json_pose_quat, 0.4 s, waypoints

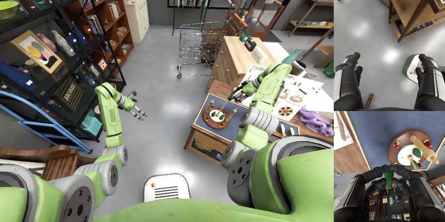R 560 -507 174, 21 27 -94, -79 61 0, 0, tips 18 -8 143, 18 5 144, -18 12 146, -18 -15 146. L 561 142 128, 19 -42 -89, -88 -47 3, 126, tips 18 74 147, 18 -74 147, -18 -74 147, -18 74 147. Base. Camera 106 -9 740, 57 -5 -82, -10 -100 0
{"right": {"position": [0.560, -0.507, 0.174], "rotation": [0.157, -0.435, 0.883, 0.077], "gripper": 0.000, "thumb": [0.018, -0.008, 0.143], "index": [0.018, 0.005, 0.144], "middle": [-0.018, 0.012, 0.146], "ring": [-0.018, -0.015, 0.146]}, "left": {"position": [0.561, 0.142, 0.128], "rotation": [0.133, 0.836, -0.495, 0.194], "gripper": 0.126, "thumb": [0.018, 0.074, 0.147], "index": [0.018, -0.074, 0.147], "middle": [-0.018, -0.074, 0.147], "ring": [-0.018, 0.074, 0.147]}, "base": [0.000, 0.000, 0.000]}

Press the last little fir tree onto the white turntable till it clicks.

{"right": {"position": [0.553, -0.487, 0.174], "rotation": [0.144, -0.556, 0.812, 0.099], "thumb": [0.018, 0.008, 0.135], "index": [0.018, -0.017, 0.130], "middle": [-0.018, -0.016, 0.130], "ring": [-0.018, 0.014, 0.131]}, "left": {"position": [0.560, 0.142, 0.128], "rotation": [0.134, 0.836, -0.495, 0.195]}, "base": [0.000, 0.000, 0.001]}
